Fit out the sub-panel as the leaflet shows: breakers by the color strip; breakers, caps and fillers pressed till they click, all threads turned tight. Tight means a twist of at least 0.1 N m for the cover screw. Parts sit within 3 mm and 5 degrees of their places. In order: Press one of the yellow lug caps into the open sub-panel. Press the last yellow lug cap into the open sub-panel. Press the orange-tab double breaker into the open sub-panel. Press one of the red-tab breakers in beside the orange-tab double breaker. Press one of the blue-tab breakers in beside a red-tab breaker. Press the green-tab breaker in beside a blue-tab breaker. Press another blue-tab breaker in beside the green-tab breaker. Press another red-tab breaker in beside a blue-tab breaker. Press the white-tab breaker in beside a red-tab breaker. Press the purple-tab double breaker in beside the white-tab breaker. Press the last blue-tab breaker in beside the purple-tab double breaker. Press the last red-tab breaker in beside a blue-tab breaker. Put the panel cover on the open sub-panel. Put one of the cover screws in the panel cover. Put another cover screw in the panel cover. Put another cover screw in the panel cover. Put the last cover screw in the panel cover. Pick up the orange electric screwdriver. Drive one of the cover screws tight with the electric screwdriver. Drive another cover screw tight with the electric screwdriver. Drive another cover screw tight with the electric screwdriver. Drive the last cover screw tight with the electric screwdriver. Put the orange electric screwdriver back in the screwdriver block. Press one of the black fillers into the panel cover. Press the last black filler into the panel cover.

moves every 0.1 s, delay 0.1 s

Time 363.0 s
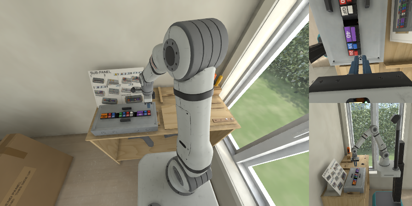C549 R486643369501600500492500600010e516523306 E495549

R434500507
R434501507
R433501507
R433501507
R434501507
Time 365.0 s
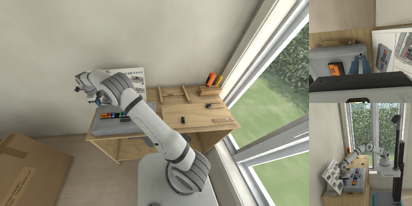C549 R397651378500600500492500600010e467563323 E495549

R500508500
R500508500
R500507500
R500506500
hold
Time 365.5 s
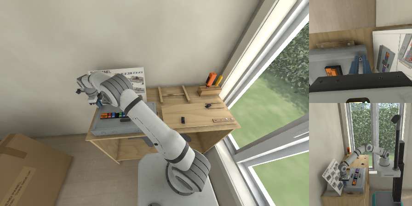C549 R397655378500600500492500600010e466565323 E495549

R500503500
hold
hold
R500501500500500499510
R500499500500500499511
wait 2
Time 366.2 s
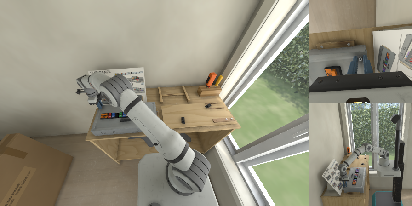C549 R397656378501600500492500600021e466565323 E495549

hold
R500499500
R501493500
R504487500500500500503
R518482498
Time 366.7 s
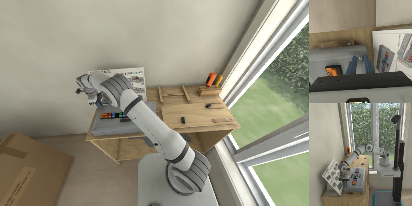C549 R397654378500600500492500600021e466565323 E495549

R534482497
R551487495
R561494494
R566499494
R567500494500500500500
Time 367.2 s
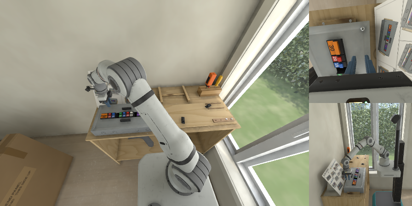C549 R420648376500600500492500600024e479548320 E495549

R567500494
R567499494
R566499494
R566500494
R566500494
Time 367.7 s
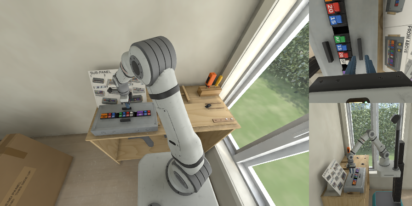C549 R455648373499600500492500600024e498533314 E495549

R566500494
R566500494
R566500494
R566500495
R566500495
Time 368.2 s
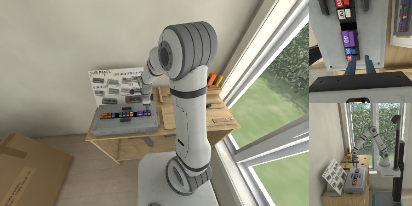C549 R493648369500600500492499600024e519523307 E495549

R566499495
R566499495
R566500495
R566500495
R566499496
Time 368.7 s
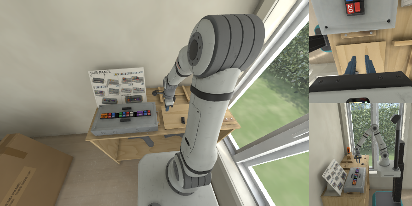C549 R525648366500600500492500600024e530521303 E495549

R566500496
R566500496500500500500
R567500496
R567500496
R567500496
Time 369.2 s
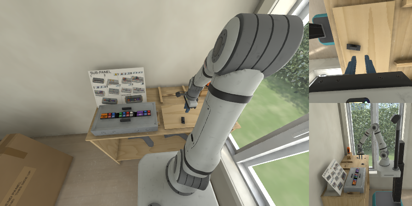C549 R560648363499600501492499600024e542520301 E495549

R567499496
R567499496
R568500496
R568500497
R568500496
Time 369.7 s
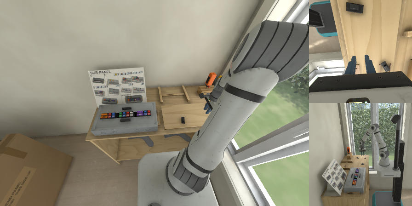C549 R598648360499600501492499600024e559524304 E495549

R568500496
R567504496
R565510497
R554519498
R539526498
